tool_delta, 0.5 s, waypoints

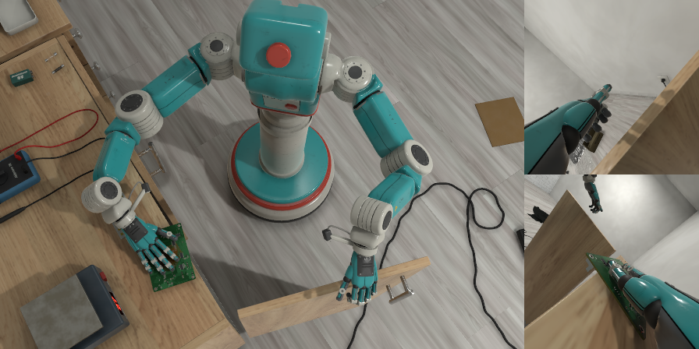R -214 990 230, 33 93 -17, 59 -34 -74, 31, tips 45 59 56, 22 96 62, 4 103 65, -15 97 62, -32 82 54. L 160 954 143, -23 95 -20, -13 17 98, 0, tips 43 -63 53, 15 -53 69, 3 -56 73, -9 -51 69, -21 -45 60. Camera 1768, 0 93 37, 100 0 0

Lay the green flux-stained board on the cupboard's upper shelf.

R523508485502503492512t505488508i500500500m500499501r499502496l499499500 L500499501t500500499i500499501m500500500r500500501l500500501
